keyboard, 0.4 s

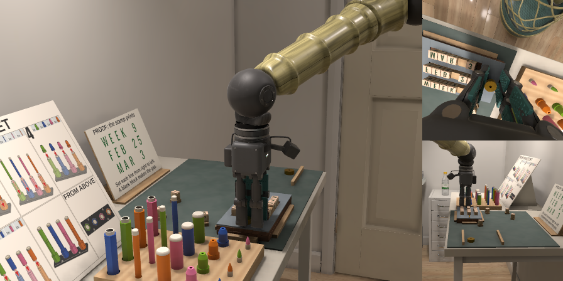R 67 405 913, 0 100 0, -34 0 -94, 24. Camera 1236, -1 27 96, 100 3 0

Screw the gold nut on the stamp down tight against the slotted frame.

> a3 s5 e20 x3
